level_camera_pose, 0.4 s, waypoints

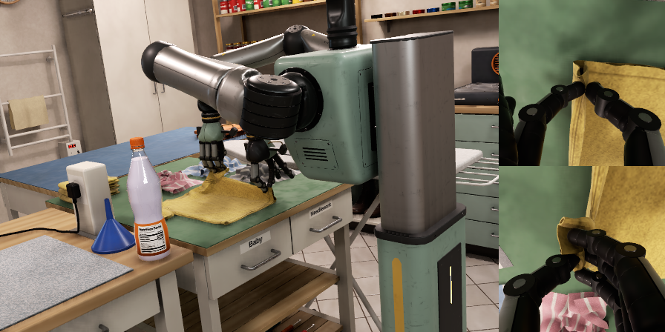R -148 399 1662, -2 100 -3, -51 -3 -86, 0, tips 0 -11 145, 23 -4 144, 0 7 149, -23 -2 144. L 7 432 1502, 10 99 9, -68 13 -72, 0, tips 0 12 145, 23 -87 142, 0 -4 147, -23 -78 145. Base. Camera 1347, -2 24 97, 99 10 0
R463600665498600497449497414000t500500500i500500500m500500500r500500500 L502608625510599509432513428000t500500500i500500500m500500500r500500500 B500500500

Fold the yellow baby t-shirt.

R458599661500600500433500426000t500510495m500488495 L499607623513598513433519429000t500487494i500497498m500519490
